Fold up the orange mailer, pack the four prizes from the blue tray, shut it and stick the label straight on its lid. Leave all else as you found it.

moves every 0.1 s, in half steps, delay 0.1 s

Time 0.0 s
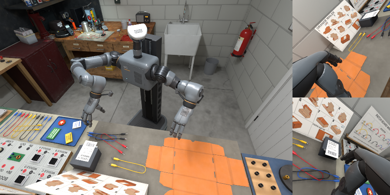C545 R413668381500600499444500417096t517487622i529606624m506607625r482607621e369630470 L534667361500600500555500583096t517513622i529394623m506393625r482393621e579683435

hold
R500496500 L500496500
R500486500e500488500 L500486500e500488500
R500474500e500474500 L500474500e499474502
R499464502e500462500 L499462502e501462503
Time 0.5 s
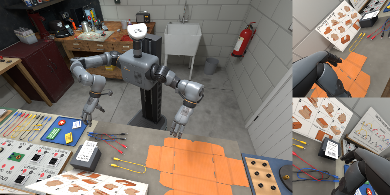C545 R413666381500600499445500417096t517487622i529606624m506607625r482607621e369629470 L534665361500600500555500583096t517513622i529394623m506393625r482393621e579682435

R501454503e500456500 L499454502e501456498
R500444500e502452501 L500444500e500452493
R500450500e500454500 L500450500e500454496
R500458500e500458500 L500458500e500458500
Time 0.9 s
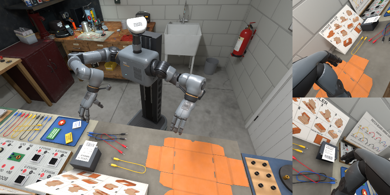C545 R413656381500600499444499417096t517487622i529606623m506607625r482607621e369620470 L534654361500600499555500583096t517513622i529394623m506393625r482393621e579673434

R500460500e500458500 L500460500e501460503
R500454500e500456500 L500456500e500456500
R500456500e500456500 L500456500e500456500
R500458500e500458500 L502458501e500458500
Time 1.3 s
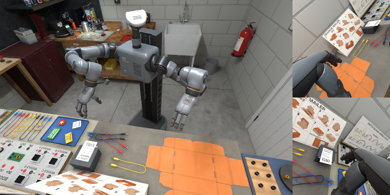C545 R414646381500600499444500417096t517487622i529606623m506607625r482607621e369610470 L534645361500600500555500583096t517513622i529394623m506393625r482393621e579663434

R500460500e500460500 L500460500e500460500
R500460500e500460500 L500462500e499460502
R499458502e500458500 L500458500e500458500
R499460502e499458502 L499458502e500460500
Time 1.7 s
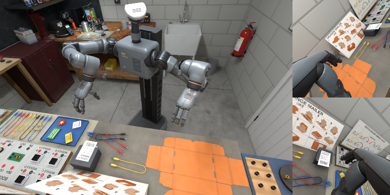C545 R413637381500600499444500417096t517487622i529606624m506607625r482607621e369601470 L534637361500600500555500583096t517513622i529394623m506393625r482393621e579654434

R500460500e500460500 L499460502e500460500
R500462500e500462500 L500462500e501462503
R500470500e498464499 L500470500e500466507
R500482500e497476501 L500482500e500478507
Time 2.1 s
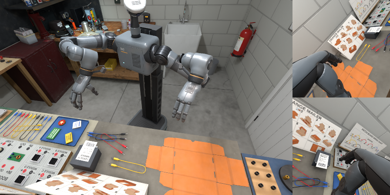C545 R413629381500600499445500417096t517487622i529606623m506607625r482607621e369592470 L534628361500600500555500583096t517513622i529394623m506393625r482393621e579645434

hold
hold
R500500500
hold
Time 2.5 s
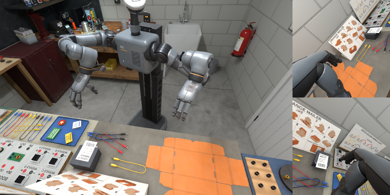C545 R413628381500600499445500417096t517487622i529606623m506607625r482607621e369589470 L534627361500600500555500583096t517513622i529394623m506393625r482393621e579642435

hold
B500500499
B500500494
B500500486
B500500477
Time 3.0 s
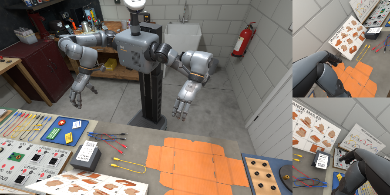C545 R413628381500600499444500417096t517487622i529606623m506607625r482607621e369589470 L534627361500600500556500583096t517513622i529394623m506393625r482393621e579642435

B500500469
R496500502 B500500462
L497500501 B500500456
L497500501 B500500450
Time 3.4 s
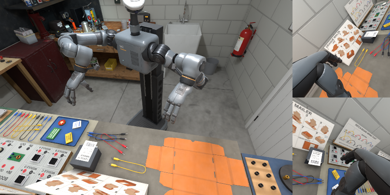C545 R403628387500600499437500422096t517487622i529606623m506607625r482607621e366589480 L521627357500600500563500578096t517513622i529394623m506393625r482393621e572642426

R499498502 B500500443
L497498501 B500500437
B500500432
R496500502 B500500428
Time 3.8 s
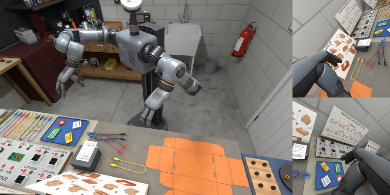C545 R384628402500600499425500434096t517487622i529606623m506607625r482607621e364589500 L495627352500600500575500566096t517513622i529394623m506393625r482393621e558642412

B500500424
B500500421
B500500418
B500500416
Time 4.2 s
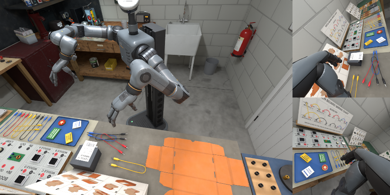C545 R364628427500600499412500452096t517487622i529606623m506607625r482607621e366589527 L461627353500600500588500548096t517513622i529394623m506393625r482393621e536642397

B500500416
B500500416
B500500417
B500500418
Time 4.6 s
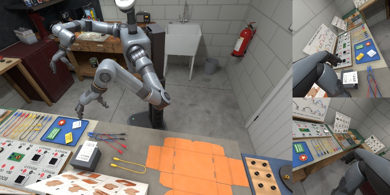C545 R348628459500600499403500476096t517487622i529606623m506607625r482607621e376589555 L424627363500600500597500525096t517513622i529394623m506393625r482393621e507642387

B500500421
B500500424
B500500428
B500500433
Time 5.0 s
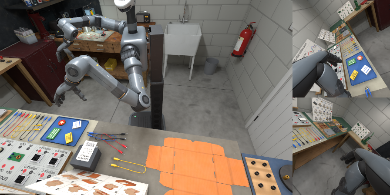C545 R341628492500600499400500499096t517487622i529606623m506607625r482607621e391589579 L392627381500600500600500501096t517513622i529394623m506393625r482393621e479642384

B500500438
B500500444
R501500498 B500500450
B500500457
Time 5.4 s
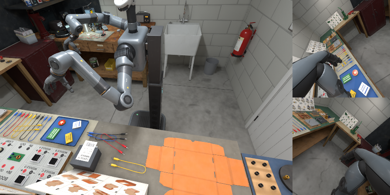C545 R342628519499600499402500518096t517487622i529606623m506607625r482607621e407589595 L370627400500600500598500482096t517513622i529394623m506393625r482393621e456642387

L501500498 B500500464
R501498498 B500500472
L502500497 B500500480
R500498496 B500500488
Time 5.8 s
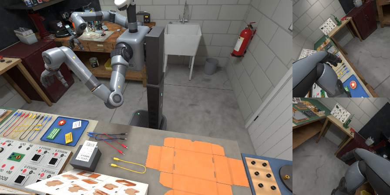C545 R344628535499600499404500530096t517487622i529606623m506607625r482607621e418589602 L359627413500600500596500471096t517513622i529394623m506393625r482393621e443642391

R500500496 L502500497
B495500499
B487500500
B477500501
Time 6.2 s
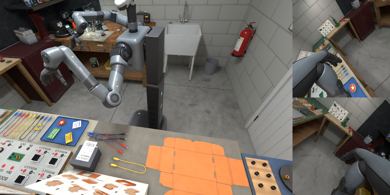C545 R345628537500600499405500532096t517487622i529606623m506607625r482607621e420589603 L358627416500600500595500469096t517513622i529394623m506393625r482393621e442642391

B467500501
B459500501
B452500501
B445500501
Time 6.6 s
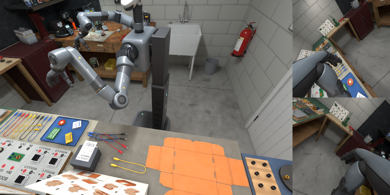C545 R358628533500600500405500532096t517487622i529606623m506607625r482607621e433589599 L371627411500600500595500469096t517513622i529394623m506393625r482393621e454642387

B440500501
B436500501
B433500501
B431500501
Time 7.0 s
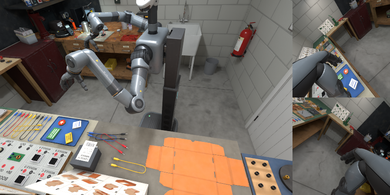C545 R382628524500600500405500531096t517487622i529606623m506607625r482607621e457589591 L395627403500600500595500469096t517513622i529394623m506393625r482393621e479642379

B431500501
B432500501
B435500501
L499500502 B440500501
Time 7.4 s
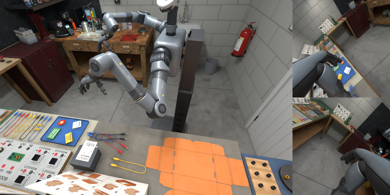C545 R411628514499600500405499531096t517487622i529606623m506607625r482607621e485589581 L424627393500600500595500469096t517513622i529394623m506393625r482393621e508642370

B446500501
B452500501
B459500501
B467500500
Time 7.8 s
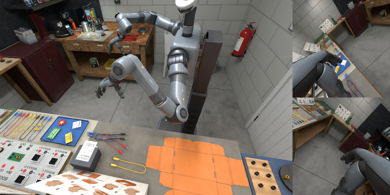C545 R434627506499600500405499531096t517487622i529606623m506607625r482607621e508589573 L448626385499600500595500469096t517513622i529394623m506393625r482393621e531642362

B476500500
B486500500
hold
B500500504
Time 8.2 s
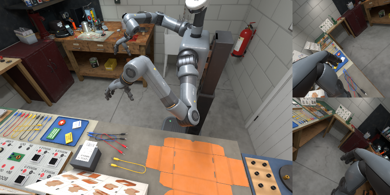C545 R445627502499600500405499531096t517487622i529606623m506607625r482607621e518589570 L459626381499600500595501470096t517513622i529394623m506393625r482393621e541642358

B501500510
B501500517
B500500524
L505498496 B500500530
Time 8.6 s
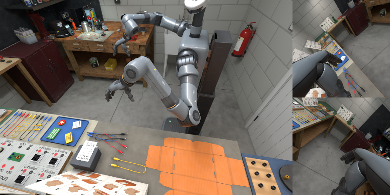C545 R443628500500600499404500528096t517487622i529606623m506607625r482607621e515589568 L460627379500600500596500472096t517513622i529394623m506393625r482393621e544642357

R502498497 B500500536
B500500541
L500502500 B500500546
R498500499 B500500552
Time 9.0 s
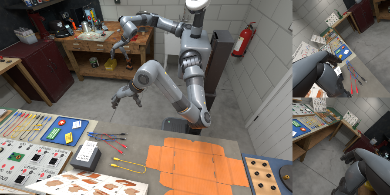C545 R441628485499600499402500518096t517487622i529606623m506607625r482607621e506589561 L471627366500600500598500482096t517513622i529394623m506393625r482393621e556642354

B500500557
B500500561
L501500498 B500500565
R501500498 B500500570
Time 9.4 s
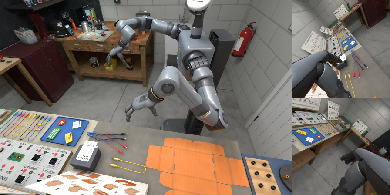C545 R441628461500600499400500501096t517487622i529606623m506607625r482607621e491589547 L490627349500600500600500499096t517513622i529394623m506393625r482393621e576642352

B500500574
B500500577
L503498499 B500500579
B500500581
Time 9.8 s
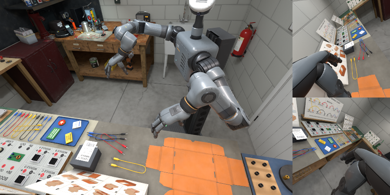C545 R446628430500600499402500480096t517487622i529606623m506607625r482607621e477589525 L518627332500600500598500521096t517513622i529394623m506393625r482393621e602642354

B500500583
L502500501 B500500585
B500500586
B500500587
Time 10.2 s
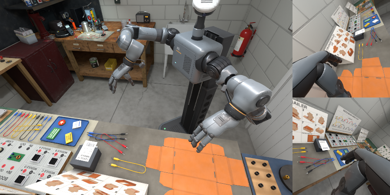C545 R460628399500600499410500456096t517487622i529606623m506607625r482607621e467589498 L555627321500600500590500544096t517513622i529394623m506393625r482393621e630642363

B500500586
B500500586
B500500584
B500500583
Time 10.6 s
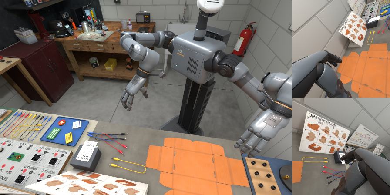C545 R483628370500600499424500435096t517487622i529606623m506607625r482607621e464589468 L594627319500600500575500566096t517513622i529394623m506393625r482393621e657643379

B500500581
B500500578
B500500575
B500500571
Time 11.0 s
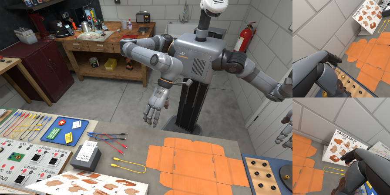C545 R510628349500600499443500418096t517487622i529606623m506607625r482607621e468589439 L631627327500600500557500582096t517513622i529394623m506393625r482393621e677643400

B500500568
L497500501 B500500564
R499500502 B500500559
B500500554
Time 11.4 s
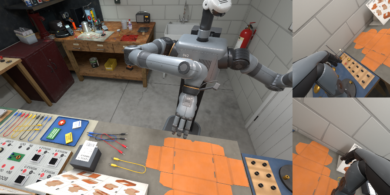C545 R537628337500600499461500408096t517487622i529606623m506607625r482607621e477589417 L659627340500600500539500592096t517513622i529394623m506393625r482393621e689643421

B500500548
R497500501 L498498499 B500500543
B500500538
R497500501 B500500532
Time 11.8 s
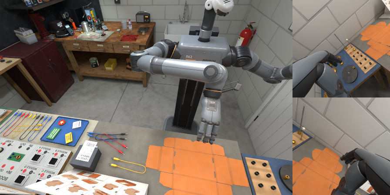C545 R557628332500600499475500403096t517487622i529606623m506607625r482607621e486589402 L678627353500600500525500597096t517513622i529394623m506393625r482393621e695642438

B500500526
L497500501 B500500519
B500500513
R496500500 L497500498 B500500507
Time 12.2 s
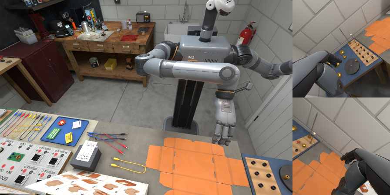C545 R569628331500600499483500401096t517487622i529606623m506607625r482607621e492589394 L687627362500600500517500599096t517513622i529394623m506393625r482393621e698642448

hold
L498498499
hold
hold
